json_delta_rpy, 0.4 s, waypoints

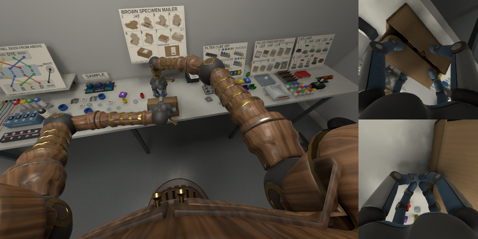R 846 43 60, 1 0 -100, -70 72 -1, 13, tips 0 -17 179, 15 -1 178, -1 16 178, -17 -1 178. L 658 32 104, 73 -2 -68, -68 1 -73, 95, tips 0 54 179, 63 0 181, 0 -61 180, -60 1 180. Base. Head -8 56. Camera 110 -9 769, 56 -8 -83, -14 -99 0

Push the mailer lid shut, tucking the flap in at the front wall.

{"right": {"position": {"x": -0.8, "y": 0.6, "z": -0.8}, "rotation": {"roll": 0.0, "pitch": -0.1, "yaw": 0.0}, "grip": 0.08, "thumb": {"thumb_x": 0.0, "thumb_y": -0.1, "thumb_z": 0.0}, "index": {"index_x": 3.8, "index_y": 2.7, "index_z": 2.0}, "middle": {"middle_x": 1.3, "middle_y": 2.6, "middle_z": 1.0}, "ring": {"ring_x": -0.3, "ring_y": 0.1, "ring_z": 0.2}}, "left": {"position": {"x": -3.5, "y": 0.4, "z": -11.2}, "rotation": {"roll": 0.0, "pitch": -3.0, "yaw": -0.5}, "grip": 0.43, "thumb": {"thumb_x": 0.0, "thumb_y": 3.0, "thumb_z": 0.1}, "index": {"index_x": -6.6, "index_y": 0.6, "index_z": -2.1}, "middle": {"middle_x": 0.2, "middle_y": 6.2, "middle_z": -1.5}, "ring": {"ring_x": -7.3, "ring_y": -3.4, "ring_z": 0.5}}, "base": {"forward": -0.2, "left": -0.5, "turn_left": 0.0}}
